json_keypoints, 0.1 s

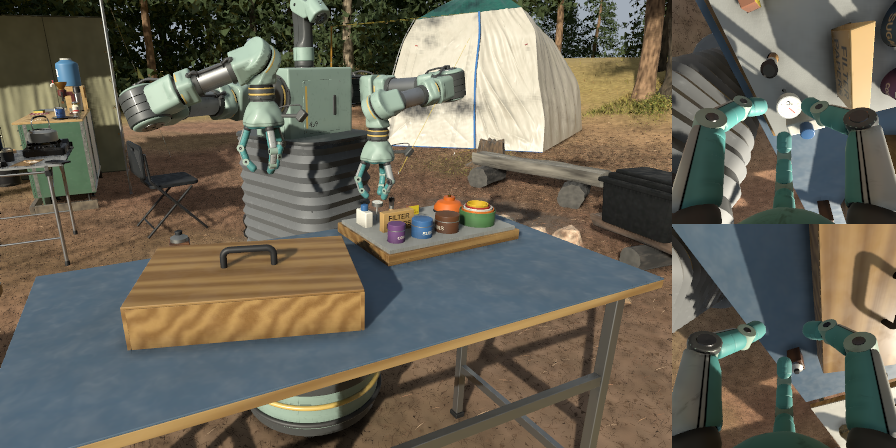R 302 -384 242, 0 0 -100, 19 -98 0, 46, tips 0 -31 147, 26 16 146, -27 16 147. L 363 -47 119, 0 -1 -100, 99 -15 0, 42, tips 0 29 147, 25 -14 147, -26 -15 147. Base. Camera 1194 -1056 462, -67 67 -32, 72 70 -2
{"right": {"points": [302.3, -384.5, 361.7, 296.2, -352.0, 241.8, 308.5, -416.5, 241.6], "thumb": [0.0, -30.7, 146.6], "index": [26.4, 15.9, 146.3], "middle": [-26.8, 15.8, 146.5]}, "left": {"points": [363.2, -46.3, 238.7, 393.5, -52.0, 118.6, 331.8, -42.5, 118.8], "thumb": [0.0, 29.2, 146.9], "index": [24.9, -14.4, 146.5], "middle": [-25.7, -14.7, 147.1]}, "base": [0.0, 0.0, 0.000]}

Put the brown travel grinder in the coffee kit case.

{"right": {"points": [295.2, -394.2, 356.2, 289.7, -364.1, 236.3, 300.5, -423.6, 236.1], "thumb": [0.0, -25.7, 146.6], "index": [23.4, 12.9, 146.3], "middle": [-22.8, 12.8, 146.5]}, "left": {"points": [362.9, -40.4, 250.5, 393.4, -46.1, 130.4, 331.5, -36.5, 130.6], "thumb": [0.0, 29.3, 146.9], "index": [24.7, -14.5, 146.4], "middle": [-25.6, -14.8, 147.1]}, "base": [0.0, 0.0, -0.001]}
